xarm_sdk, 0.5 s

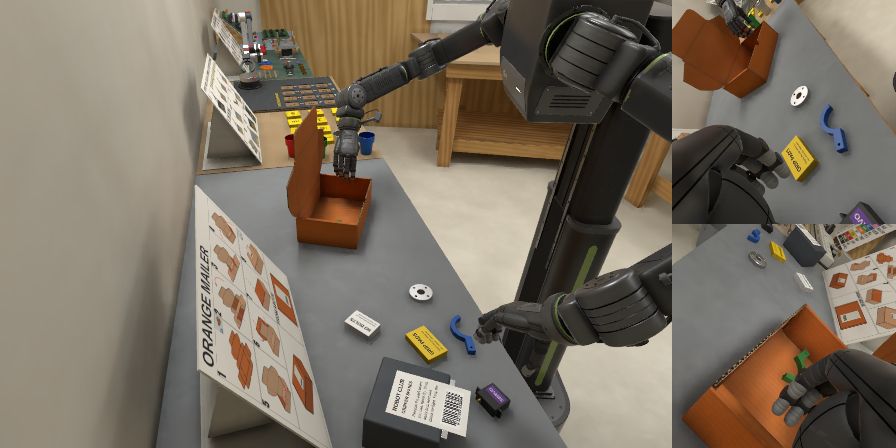R 471 -106 887, 0 0 -100, 4 100 0, 28, tips 13 19 105, 18 60 105, 3 60 105, -11 60 102, -23 61 92. L 204 525 928, 14 8 -99, -52 85 -1, 56, tips 13 -5 105, 18 -74 105, 3 -74 105, -10 -74 102, -24 -76 92. Base. Camera 428 978 1463, 7 -82 -57, -100 -8 -1
right.set_servo_cartesian([471.3, -105.9, 887.0, -179.9, 0.1, 177.8])
right.set_gripper_position(294)
right.move_thumb(12.6, 19.2, 104.6)
right.move_index(17.6, 59.6, 105.3)
right.move_middle(3.4, 59.7, 105.2)
right.move_ring(-10.6, 59.9, 101.7)
right.move_little(-23.5, 61.4, 91.5)
left.set_servo_cartesian([203.5, 524.6, 928.4, -179.6, 9.0, -148.6])
left.set_gripper_position(590)
left.move_thumb(12.5, -5.1, 104.7)
left.move_index(17.8, -73.5, 105.2)
left.move_middle(3.4, -73.6, 105.1)
left.move_ring(-10.5, -74.1, 102.3)
left.move_little(-23.6, -75.7, 91.5)
base.move(0.0, 0.0, 0.0)

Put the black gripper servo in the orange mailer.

right.set_servo_cartesian([471.6, -105.8, 914.3, -180.0, -0.1, 177.8])
right.set_gripper_position(317)
right.move_thumb(12.7, 18.6, 104.6)
right.move_index(17.6, 61.1, 105.0)
right.move_middle(3.4, 60.6, 105.1)
right.move_ring(-10.6, 60.8, 101.7)
right.move_little(-23.5, 62.4, 91.5)
left.set_servo_cartesian([203.6, 524.7, 928.3, -179.6, 9.0, -148.6])
left.set_gripper_position(591)
left.move_thumb(12.5, -5.5, 104.7)
left.move_index(17.7, -73.7, 105.1)
left.move_middle(3.4, -73.8, 105.1)
left.move_ring(-10.4, -74.3, 102.3)
left.move_little(-23.5, -75.8, 91.7)
